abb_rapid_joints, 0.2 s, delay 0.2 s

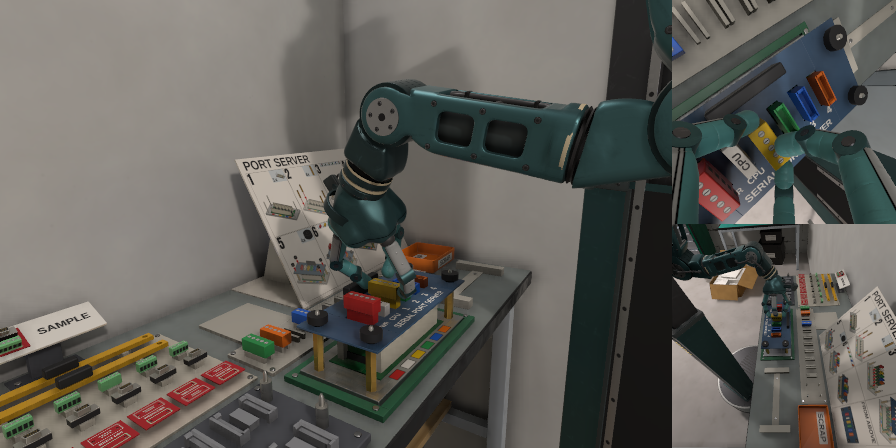R joints 57 -21 122 -7 -68 144, 138 -242 114, -42 -26 -87, -82 51 25, 30, tips 0 -33 151, 0 0 140, -31 18 152. Torso joints 812. Base. Camera 415 270 320, -35 -91 -22, -93 37 -3
MoveAbsJ [56.5,-20.8,122.1,-7.5,-67.7,143.8], vmax, fine, tool0;
g_MoveTo 29.6;
Set_thumb [0.0,-33.4,151.5];
Set_index [0.4,0.2,139.9];
Set_middle [-30.7,17.7,151.8];
Set_torso [812.2];
Set_base [0.0,0.0,0.0];

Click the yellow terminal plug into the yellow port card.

MoveAbsJ [56.1,-20.6,124.4,-7.6,-70.1,143.9], vmax, fine, tool0;
g_MoveTo 47.2;
Set_thumb [0.0,-40.9,151.7];
Set_index [16.6,9.4,146.4];
Set_middle [-36.3,21.3,151.8];
Set_base [-0.1,0.0,0.0];
